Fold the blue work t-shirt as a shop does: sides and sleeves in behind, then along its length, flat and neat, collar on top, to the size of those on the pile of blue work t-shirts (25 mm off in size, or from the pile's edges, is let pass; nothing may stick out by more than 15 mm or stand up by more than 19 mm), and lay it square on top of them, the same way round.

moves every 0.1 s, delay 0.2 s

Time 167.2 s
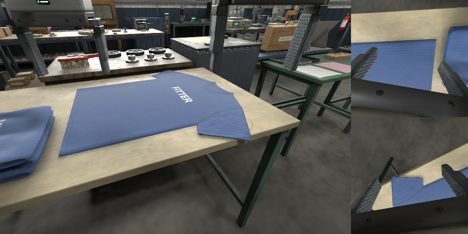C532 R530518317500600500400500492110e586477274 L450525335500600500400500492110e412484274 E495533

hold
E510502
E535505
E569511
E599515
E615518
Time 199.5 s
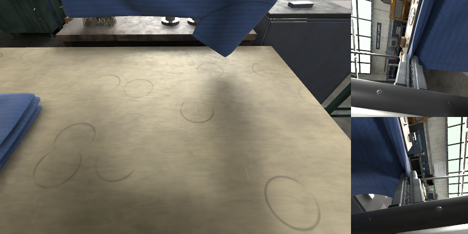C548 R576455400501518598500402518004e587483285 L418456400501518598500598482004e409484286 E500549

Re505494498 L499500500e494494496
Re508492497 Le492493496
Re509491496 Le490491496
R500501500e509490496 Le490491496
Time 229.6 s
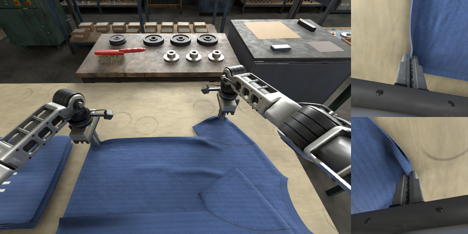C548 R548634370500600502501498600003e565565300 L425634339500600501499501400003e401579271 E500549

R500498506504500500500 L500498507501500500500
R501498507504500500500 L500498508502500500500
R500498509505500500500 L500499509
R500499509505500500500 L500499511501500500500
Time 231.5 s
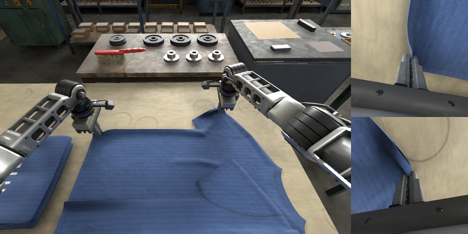C548 R548631378500598518501482598003e566565300 L425632349500600506499506400003e404577276 E500549

hold
R500497500 L500498500
R500490500501500500500 L500496499501500500500
R500486499502500500500 L500494499502500500500
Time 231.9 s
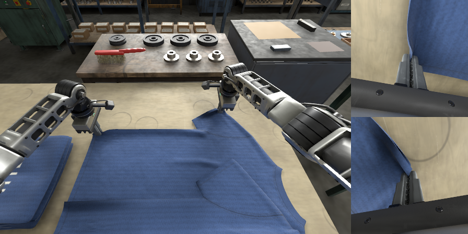C548 R548632378500598518501482598003e566565300 L425632349500600505499505400003e404577276 E500549

R500484497502500500500 L500493499503500500500
R501482496502501500500e513505494 L500493499503500500500
R500481495503500500500e513506493 L500493498503500500500
R500480492503500500500 L500492497503500500500
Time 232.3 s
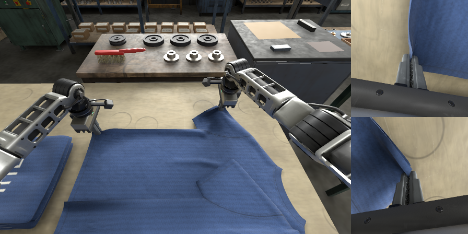C548 R548626377500598520501480598003e571565298 L425629348500600508499508400003e403577275 E500549

R500479490503500500500 L500491496504500500500
R500478488503500500500 L500491494504500500500
R500478484503500500500 L500491493504500500500
R500478481503500500500 L500491493504500500500
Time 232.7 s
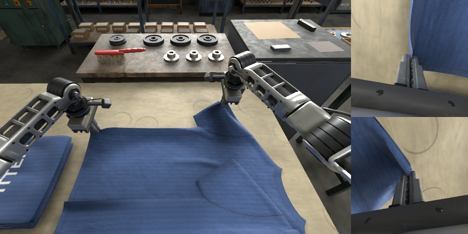C548 R548617374500597524501476597003e577567295 L425626347500599513499513401003e400577272 E500549

R500479478503500500500 L500491492504500500500
R500479475504500500500 L500492490504500500500
R500480471504500500500 L500492488504500500500e492501485
R500481468503500500500 L500492487504500500500e492501483
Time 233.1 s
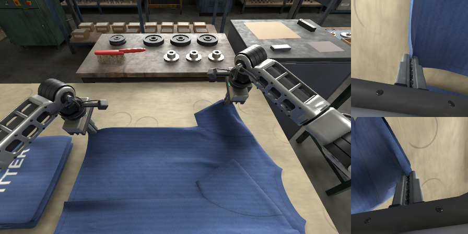C548 R548607366500596529501471596003e586568290 L425621344500598520499520402003e396577267 E500549

R500483465503500500500e517505482 L500494486505500500500
R500486463504500500500e517506480 L500495485505500500500
R500488461504500500500e519503479 L500495484505500500500
R500491459504500500500e524494481 L500496483505500500500
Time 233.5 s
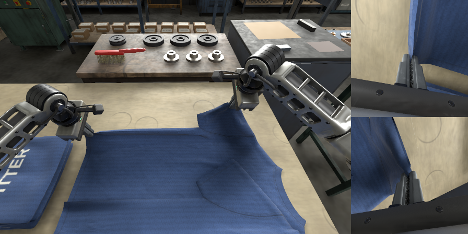C548 R548599352500594535501465594003e595570282 L425618338500596526499526404003e392577260 E500549

R500494457504500500500e525492480 L500498483505500500500
R500497466503500500500 L500499487
R500499484 L500500494501500500500
hold
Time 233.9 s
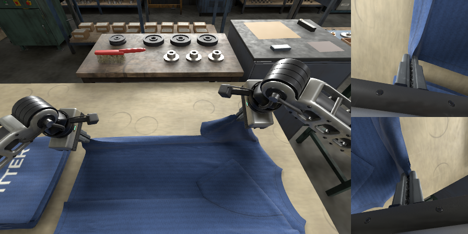C548 R548594333501591542501458591003e604569273 L425616331500594534499534406003e387575251 E500549

hold
hold
hold
R500500501 B499500500
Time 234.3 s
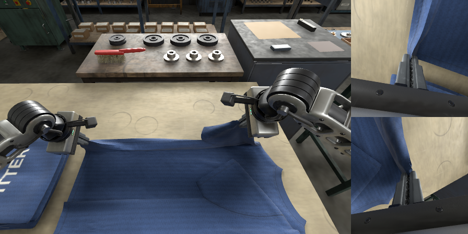C548 R548594329501591542501458591003e606569271 L425616329500594535499535406003e386574250 E500549

R500500502 L500500502 B498500500
R500500504 L500500503 B497500500
R500500506 L500500505 B495500500
R500500507 L500500507 B493500500
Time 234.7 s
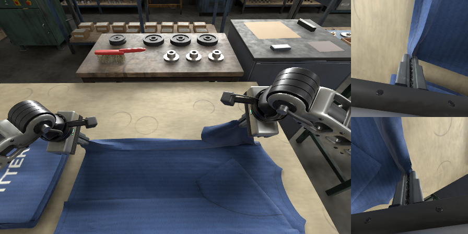C548 R548594330501591542501458591003e606569272 L425616329500594535499535406003e386574250 E500549

R500500508 L500500509 B491500500
R500500510 L500500510 B490500500
R500500511 L500500511501500500500 B488500500
R499500512 L500499513 B487500500
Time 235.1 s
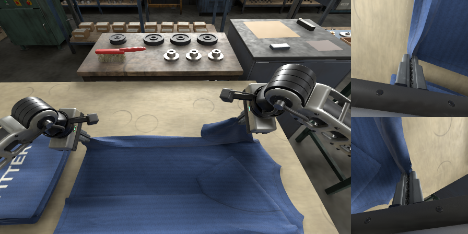C548 R548594333501591542501458591003e605569273 L425616333500594535499535406003e388575252 E500549

R500499513 L500500513 B486500500
R500499515 L500500515 B486500500
R500500516 L500500515 B485500500
R500500516 L500500515 B484500500
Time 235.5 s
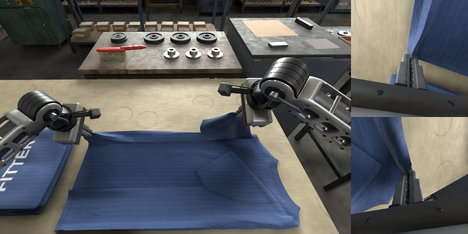C548 R548594338501591542501458591003e603568276 L425617338500594535499535406003e390576256 E500549

R500500515 L499500516 B484500500
R500500515 L499499516 B484500500
R500499516 L500500516 B485500500
R500499515 L500500515 B485500500
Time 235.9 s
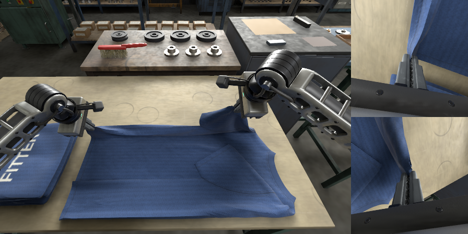C548 R548594345501591542501458591003e601568279 L425617345500594535499535406003e393577262 E500549

R500500514 L500500514 B485500500
R500500513 L500500513 B486500500
R500500513 L500500512 B487500500
R500500512 L501500512 B489500500
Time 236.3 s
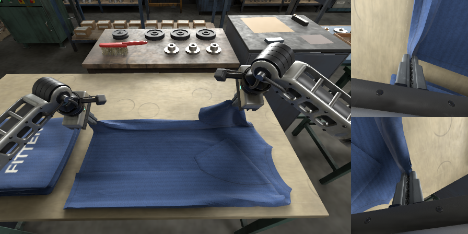C548 R548594352501591542501458591003e598567282 L425617352500594535499535406003e396577267 E500549

R500500510 L500500510 B490500500
R500500508 L500499508 B492500500
R500500507 L500500507 B493500500
R500500505 L500500505e506502504 B495500500
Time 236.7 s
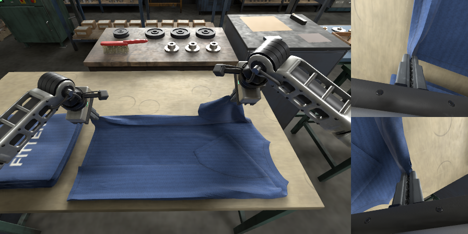C548 R548594357501591542501458591003e596566285 L425617357500594535499535406003e398576271 E500549

R500500503 L500500503 B496500500
R500500502
hold
hold
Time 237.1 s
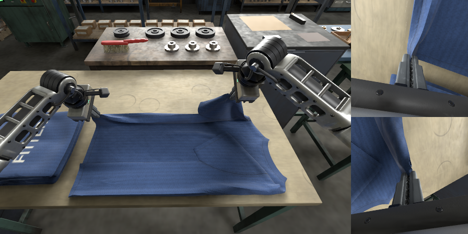C548 R548594359501591542501458591003e595566286 L425617359500594535499535406003e400577273 E500549

hold
hold
hold
hold
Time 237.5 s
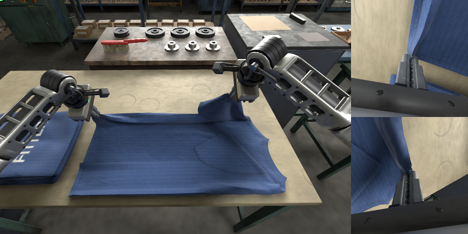C548 R548594360501591542501458591003e595566286 L425617359500594535499535406003e400577273 E500549

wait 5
R501497499 L500499500
R501493498501500500500 L500497499
R502490497 L500495498501500500500
R502488496501500500500 L500495498
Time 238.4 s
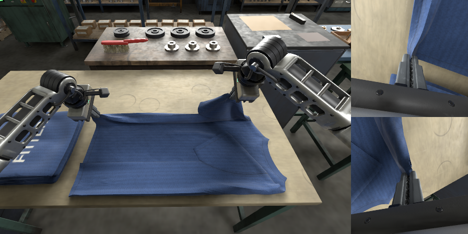C548 R548594359501591542501458591003e595566286 L425617359500594535499535406003e400577273 E500549

R502487496501500500500 L500495498
R503486495501500500500 L499495498501500500500
R502486495501500500500 L499495498
R502488496501500500500 L500495498
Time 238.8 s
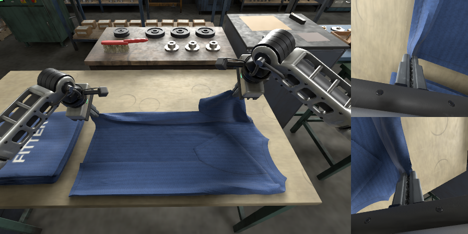C548 R549589358501590544501456590003e597564286 L425614358500593536499536407003e399576272 E500549

R502490497501500500500 L500495498
R502492498 L500496499501500499500
hold
R500499499
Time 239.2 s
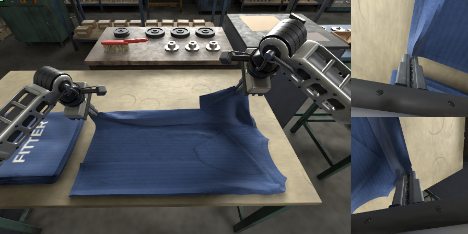C548 R550583356501589545501455589003e598562285 L425612357500593537499537407003e398576271 E500549

R500500500 L500500500
hold
hold
R500500500501500500500
hold
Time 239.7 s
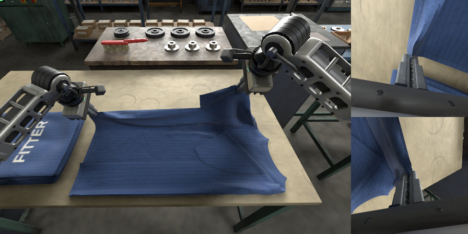C548 R550582355501589545501455589003e599562286 L425612357501593538499538407003e398576271 E500549

hold
R501501493 L500501497501500501500
R502503486 L500502495
R502504481 L499503493502500500500
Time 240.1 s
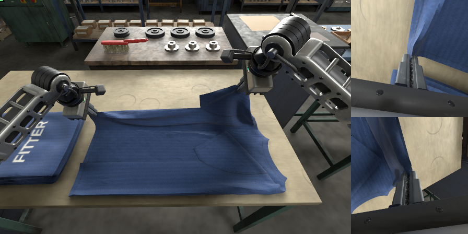C548 R550582355501589546501454589003e599562285 L425612357501593538499538407003e398576271 E500549

R502505479 L499503492503500499500
R502508476501500500500 L499504491503500500500
R503510474 L499505490503500500500
R503512473 L499506490504500500500
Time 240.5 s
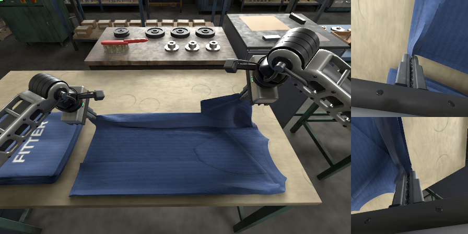C548 R551585346501589546501454589003e603563281 L424613354501591541499541409003e396576267 E500549

R502514473e510507480 L499507490504500500500
R501516473 L500507489504500500500
R501519473 L500508489504500500500
R501523473 L500509490504500500500
